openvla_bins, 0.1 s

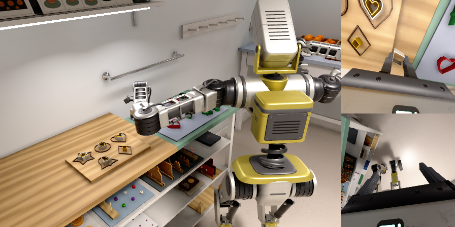R 607 -139 1348, 3 89 46, 100 -4 2, 110. L -125 73 1261, 3 88 47, 68 -36 64, 28. Base. Camera 722, -3 -88 -47

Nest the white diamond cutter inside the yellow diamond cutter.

128 128 128 128 128 128 255 118 133 119 129 140 135 50 128 128 128
